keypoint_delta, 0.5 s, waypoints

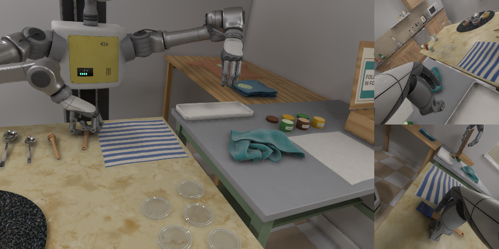R -282 482 834, 0 100 0, 97 0 23, 13, tips 16 29 122, 18 71 123, 7 47 80, -11 43 72. L 172 281 984, 0 100 -1, -5 1 100, 39, tips 14 -23 134, 25 -78 136, 6 -78 135, -11 -80 131. Base. Camera 1245, 6 44 90, 99 -13 0

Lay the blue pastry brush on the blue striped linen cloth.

R500498500511500503487500497t502509500i501493501m500500500r500500500 L500500499500500497500500506t500500500i500501500m500500500r500500500 B500500500
